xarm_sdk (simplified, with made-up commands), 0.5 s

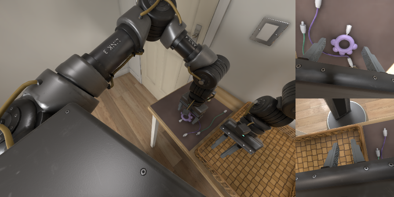R 349 -133 76, -54 20 -82, 35 94 0, 29. L 462 25 31, 0 1 -100, 37 93 1, 87. Base. Camera 113 40 534, 51 33 -79, 55 -84 0
right.set_servo_cartesian([348.7, -133.4, 75.8, 179.8, -35.1, 159.9])
right.set_gripper_position(223)
left.set_servo_cartesian([461.5, 25.2, 30.8, 179.6, 0.1, 158.2])
left.set_gripper_position(675)
base.move(0.0, 0.0, 0.0)

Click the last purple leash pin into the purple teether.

right.set_servo_cartesian([348.8, -133.2, 75.7, 179.8, -35.1, 159.9])
left.set_servo_cartesian([461.2, 26.2, 15.0, 179.6, 0.1, 158.2])
